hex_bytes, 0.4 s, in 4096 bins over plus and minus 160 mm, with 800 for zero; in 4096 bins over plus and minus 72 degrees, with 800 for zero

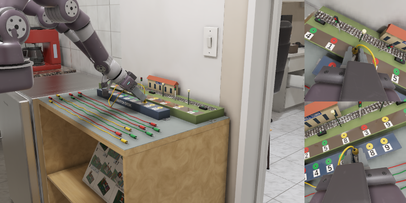R -49 346 1315, 64 70 32, 45 0 -90, 21. L -148 343 1572, 42 66 62, 83 1 -56, 21. Base. Camera 408, 0 27 96, 100 1 0

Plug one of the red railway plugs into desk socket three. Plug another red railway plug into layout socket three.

8C18CE52A7B17FA6B6C5B8937185038417DC954C5A800800800
